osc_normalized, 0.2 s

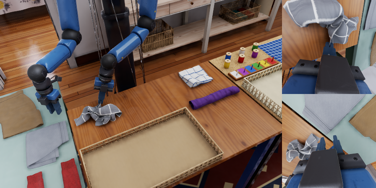R 459 -371 93, 7 1 -100, -40 -92 -4, 29. L 390 -159 42, 22 -36 -90, -8 -93 35, 2. Base. Camera 1243 -28 872, -71 7 -70, 17 98 -7

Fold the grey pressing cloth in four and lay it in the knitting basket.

[-0.001, 0.020, -0.001, 0.014, 0.002, -0.023, 0.39, -0.012, 0.040, 0.077, 0.019, -0.046, -0.109, 0.98, 0.000, 0.000, 0.000]
